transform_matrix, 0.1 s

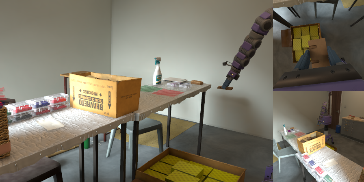R 547 215 156, 42 1 -91, 0 -100 -1, 57. Base. Camera 85 2200 555, 50 -84 -23, -85 -52 3
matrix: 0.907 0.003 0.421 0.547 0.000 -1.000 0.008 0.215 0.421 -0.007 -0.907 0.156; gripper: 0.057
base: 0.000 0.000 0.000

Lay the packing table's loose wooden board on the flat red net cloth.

matrix: 0.907 0.003 0.421 0.547 0.001 -1.000 0.005 0.215 0.421 -0.004 -0.907 0.156; gripper: 0.048
base: 0.000 -0.021 0.000
